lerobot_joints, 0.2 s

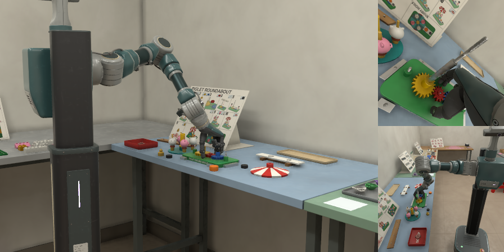R joints 112 50 114 123 146 61 56, 59 -586 30, -1 -1 -100, 23 -97 1, 60, tips 15 7 124, 24 82 126, 6 82 125, -10 40 65, -22 39 59. Torso joints 655. Base. Camera -1556 307 424, 89 -44 -15, -44 -90 0
{"j1.pos": 112.3, "j2.pos": 50.1, "j3.pos": 114.4, "j4.pos": 122.7, "j5.pos": 145.6, "j6.pos": 60.9, "j7.pos": 55.6, "grip.pos": 63, "thumb_x.pos": 14.7, "thumb_y.pos": 6.9, "thumb_z.pos": 124.0, "index_x.pos": 24.0, "index_y.pos": 82.0, "index_z.pos": 125.6, "middle_x.pos": 6.1, "middle_y.pos": 82.4, "middle_z.pos": 125.2, "ring_x.pos": -9.8, "ring_y.pos": 40.3, "ring_z.pos": 65.2, "little_x.pos": -21.6, "little_y.pos": 38.7, "little_z.pos": 58.7, "t1.pos": 655.4, "forward.pos": 0.0, "left.pos": 0.0, "turn_left.pos": 0.0}

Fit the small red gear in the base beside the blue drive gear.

{"j1.pos": 112.5, "j2.pos": 49.7, "j3.pos": 113.9, "j4.pos": 123.0, "j5.pos": 145.3, "j6.pos": 61.0, "j7.pos": 55.8, "grip.pos": 59, "thumb_x.pos": 14.8, "thumb_y.pos": 11.2, "thumb_z.pos": 124.8, "index_x.pos": 24.0, "index_y.pos": 82.1, "index_z.pos": 125.6, "middle_x.pos": 6.6, "middle_y.pos": 82.8, "middle_z.pos": 125.2, "ring_x.pos": -9.9, "ring_y.pos": 40.5, "ring_z.pos": 65.6, "little_x.pos": -21.4, "little_y.pos": 38.6, "little_z.pos": 59.6, "t1.pos": 655.4, "forward.pos": -0.1, "left.pos": 0.1, "turn_left.pos": 0.0}
